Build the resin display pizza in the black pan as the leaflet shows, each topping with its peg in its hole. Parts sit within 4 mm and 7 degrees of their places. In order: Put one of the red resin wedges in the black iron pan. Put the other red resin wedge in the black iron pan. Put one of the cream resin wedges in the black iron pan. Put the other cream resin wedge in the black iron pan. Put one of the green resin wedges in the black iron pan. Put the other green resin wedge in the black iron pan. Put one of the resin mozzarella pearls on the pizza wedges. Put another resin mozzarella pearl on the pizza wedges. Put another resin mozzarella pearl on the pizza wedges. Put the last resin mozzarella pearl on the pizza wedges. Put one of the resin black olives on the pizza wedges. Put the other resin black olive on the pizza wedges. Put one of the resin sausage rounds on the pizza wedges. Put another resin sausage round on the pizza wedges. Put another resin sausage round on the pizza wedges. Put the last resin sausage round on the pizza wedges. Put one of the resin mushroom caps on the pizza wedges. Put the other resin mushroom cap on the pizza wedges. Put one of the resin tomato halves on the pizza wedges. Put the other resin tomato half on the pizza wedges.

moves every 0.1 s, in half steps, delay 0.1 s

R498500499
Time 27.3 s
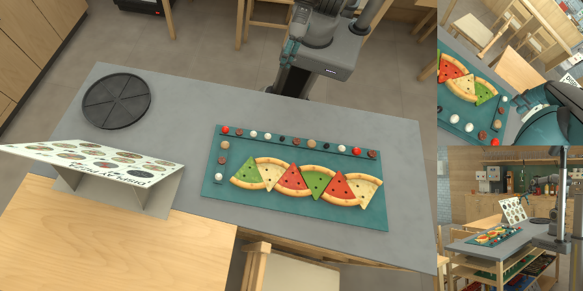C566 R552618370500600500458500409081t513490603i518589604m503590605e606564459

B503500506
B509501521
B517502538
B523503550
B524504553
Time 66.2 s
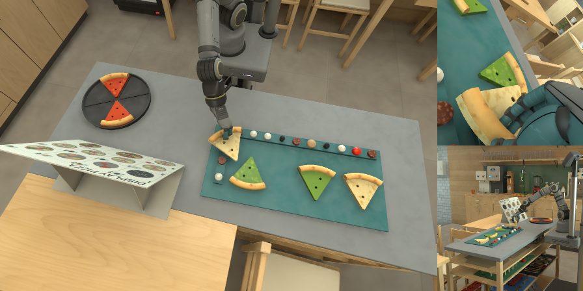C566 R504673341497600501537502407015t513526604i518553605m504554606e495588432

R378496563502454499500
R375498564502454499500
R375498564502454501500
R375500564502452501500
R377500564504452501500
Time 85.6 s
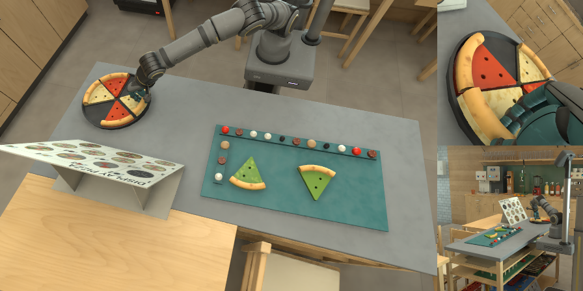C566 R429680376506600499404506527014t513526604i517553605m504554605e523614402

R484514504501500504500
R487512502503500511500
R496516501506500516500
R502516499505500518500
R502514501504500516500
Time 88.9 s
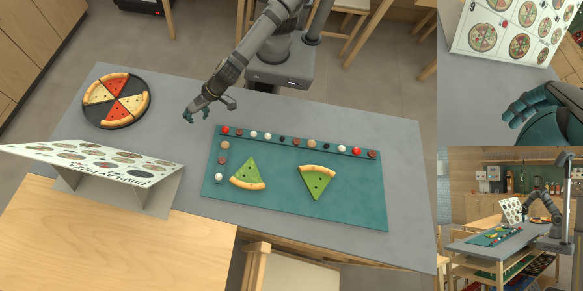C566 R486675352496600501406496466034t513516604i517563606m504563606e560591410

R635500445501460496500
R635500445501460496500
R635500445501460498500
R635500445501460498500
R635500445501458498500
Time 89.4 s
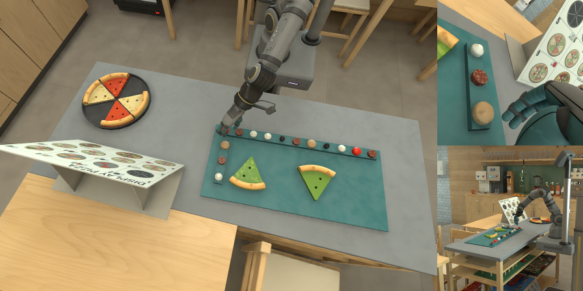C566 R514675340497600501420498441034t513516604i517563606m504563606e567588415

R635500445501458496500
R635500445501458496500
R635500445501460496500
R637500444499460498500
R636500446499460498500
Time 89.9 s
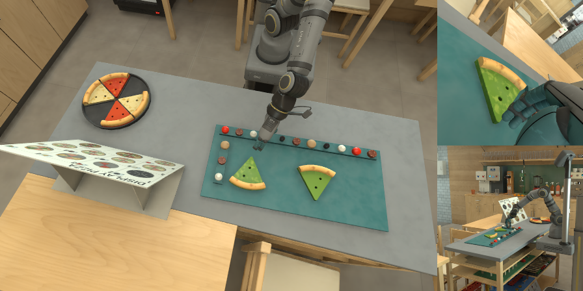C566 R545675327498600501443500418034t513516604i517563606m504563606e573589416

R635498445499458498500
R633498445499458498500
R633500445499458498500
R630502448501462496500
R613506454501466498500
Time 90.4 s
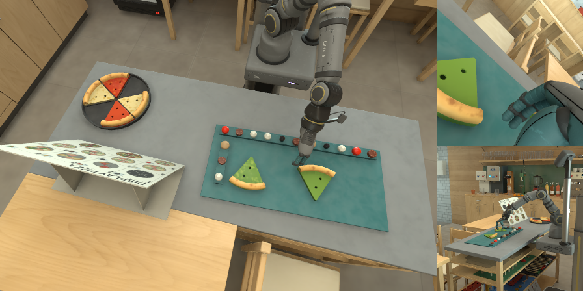C566 R571675316499600500467500406034t513516604i517563606m504563606e576591412

R590508462499472498500
R557508477499482498500
R528504489
hold
hold
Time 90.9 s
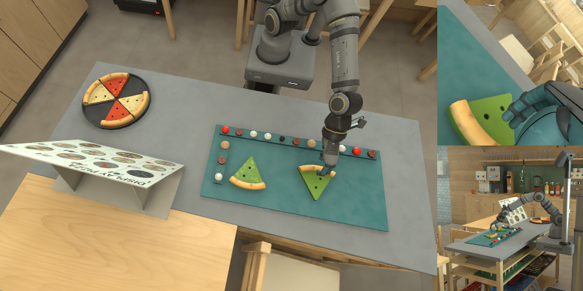C566 R586677310500600500481500402034t513516604i517563606m504563606e578596406

hold
hold
hold
R496498499
hold
hold
R496500501
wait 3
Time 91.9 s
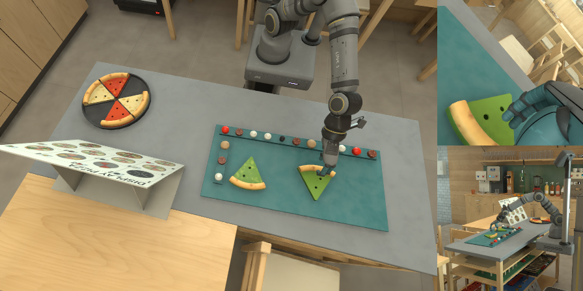C566 R585677310500600500481500402034t513516604i517563606m504563606e578596406

R500516500t500503500i501496500m499496500
R500532500500498500500t500505500i501494500m499494500
R498544499t500505500i500494500
R498544499t500504500i500494500m500494500
R498534499t500504500i500494500m500494500
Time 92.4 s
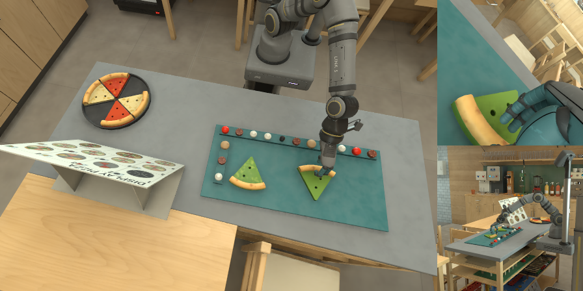C566 R585682310500600500482500402025t513520604i518557606m503557606e579597405

R498522501t500504500i500494499m500494499
R498510501t500504500i500494499m500494499
R498506501t500499500i500494500
Rt500504499i500497499m500498499
Rt501513496i499494497m501497498
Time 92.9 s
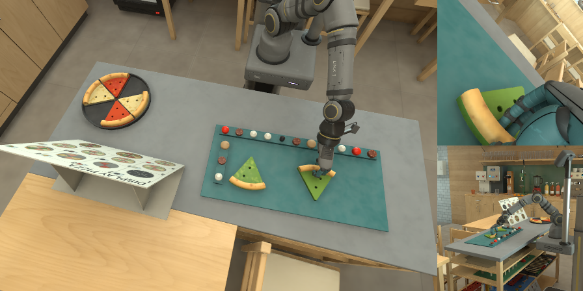C566 R585685310500600500482499402017t513521605i518551606m503551606e580599404

Rt502521494i499491496m501495498
Rt502521493i499489496m500495498
R498498501m500494498
R498490499
R498476499t501519494
R498454499t501518494
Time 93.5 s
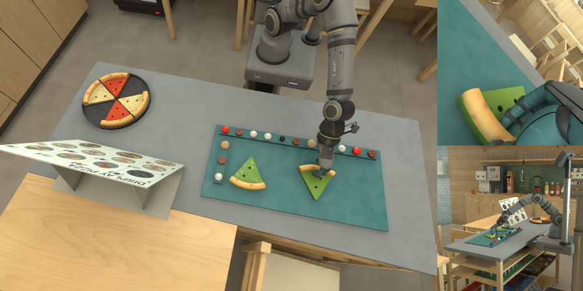C566 R585685310500600500482500402015t513524604i517551605m503552605e579599404

R485442508500502500500
R462436522500504500500
R431446538500508500500
R403462553501510498500
R386480565501512498500
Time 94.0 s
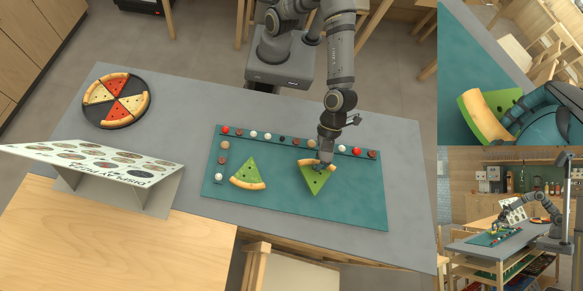C566 R581675313500600500480500402015t513524604i517551605m503552605e576593409

R378490571502512499500
R375496572502514499500
R375498572502514499500
R375498572502514499500
R375498572502514499500
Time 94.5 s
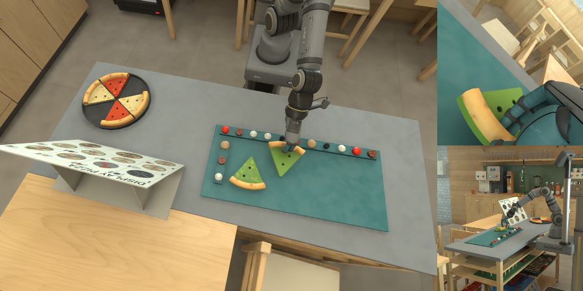C566 R556672327501600500472501404015t513525604i517551605m503552605e566586420

R375500572502514499500
R376500570502514501500
R376500570502512501500
R376498570502512501500
R375498572501514498500
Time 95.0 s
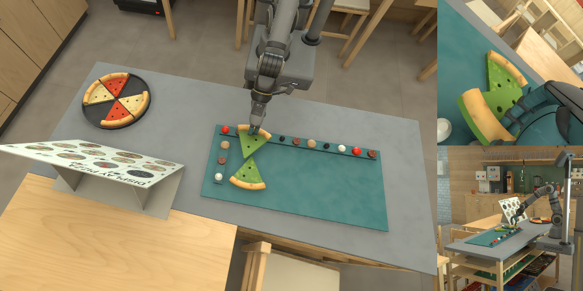C566 R528672344502600502462502408015t513525604i517551605m503552605e557582431

R373498572501514498500
R375500572502514501500
R375500572502512501500
R375500572502512501500
R373500572502512501500
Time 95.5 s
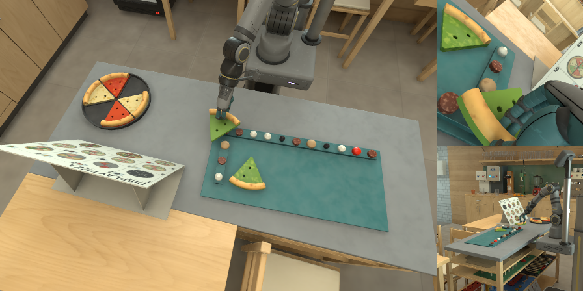C566 R505672358503600502454503411015t513525604i517551605m503552605e554582433

R374500570502512501500
R376498570502514501500
R376498570502514501500
R375498572500514500500
R375500572500514500500
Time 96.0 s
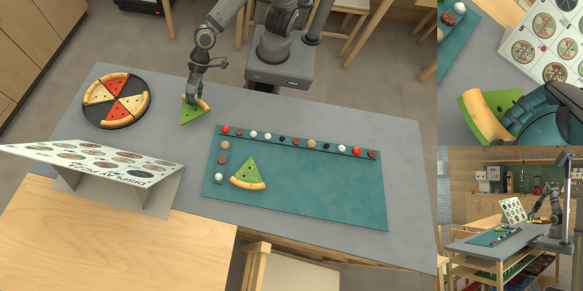C566 R479672373504600503446505416015t513525604i517551605m503552605e547584430

R375500572502514501500
R376498570502512501500
R378498571502512501500
R378498571502514501500
R378500571502514501500
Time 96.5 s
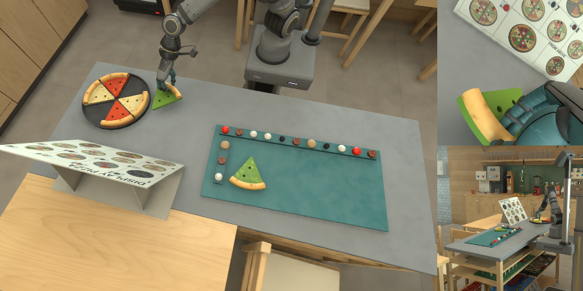C566 R454672388505600503438506422015t513525604i517551605m503552605e534590425

R378502571502514501500
R378506571502512501500e415568498
R390514564500512500500e420572502
R413526550500510500500
R442528533
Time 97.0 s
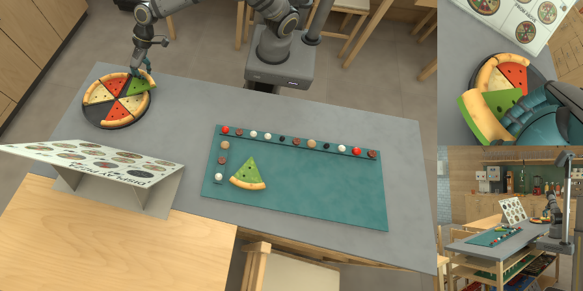C566 R427674404506600504431507428015t513525604i517551605m503552605e514605425

R470520516
hold
Rm500492496
hold
hold
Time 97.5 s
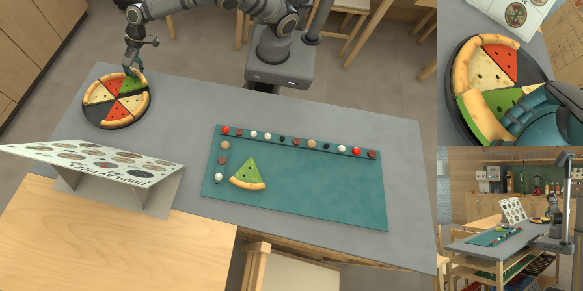C566 R421677407506600504429507430015t513525604i517551605m503552605e510609426

hold
hold
R502498499
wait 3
R501510496499500502500
R501520496
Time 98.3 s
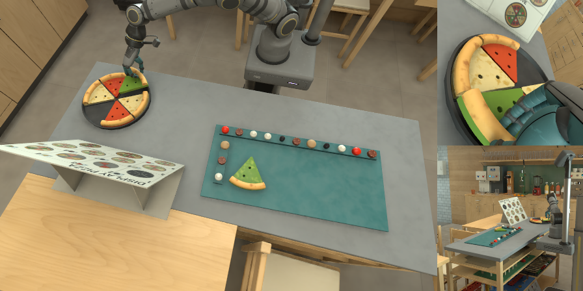C566 R421677407506600504429507430014t513524604i517551605m503552605e511609426

R502526494
R499526496
R494520492498500501500
R491514489497500503500
R492512491491498508500
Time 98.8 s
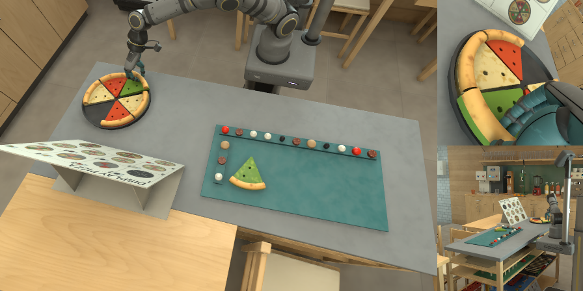C566 R421682406505600504429506430014t513524604i517551605m503552605e510610425

R497514495488498513500
R500516500488500513500
R502514501490502512500
R502510501t500517494i500488495m501493497
R502504501496500505500
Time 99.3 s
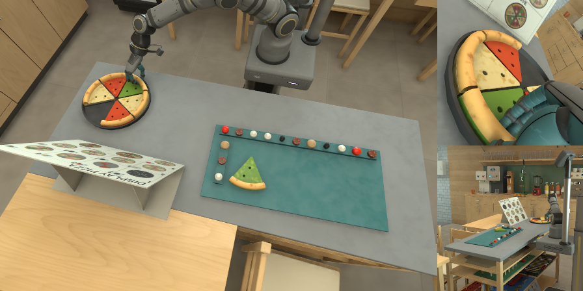C566 R420685405497600496429496430014t513524604i517551605m503552605e510609428

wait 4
R501500498t500509498i500494498m500496499
R501498498t500499500i500499500m500499500
Ri500501500m500501500
R501496498t500499500i500502500m500502500
R501490498t500499500i500502500m500503500
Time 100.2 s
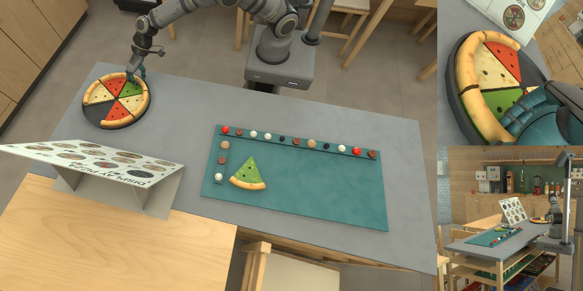C566 R420686405496600495429494430018t513522604i518552605m504553606e510608428

R500478500t500498500i500503500m500503500
R500464500t500492500i500509500m500509500
R503452497
R518452482500496500500t500496500
R536460462501494498500
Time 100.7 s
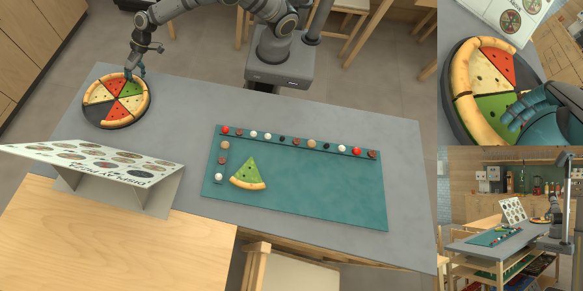C566 R420680405496600495429494429033t513516604i518561605m504561606e512606428

R560474436502490499500
R580486417502488499500
R592494404502486501500
R597498401500484500500
R600500400501484498500
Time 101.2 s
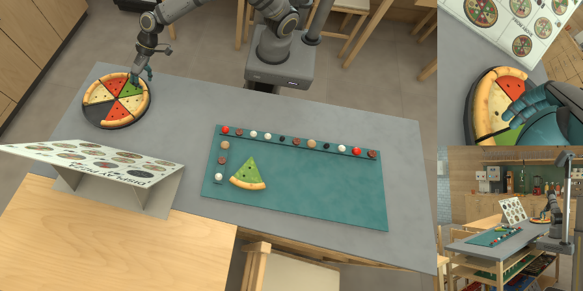C566 R434675390496600496435494424034t513516604i518562605m504563606e522597424

R600500400502484499500
R600500398502484499500
R600500400502484499500
R600500400502484499500
R598498399502484499500
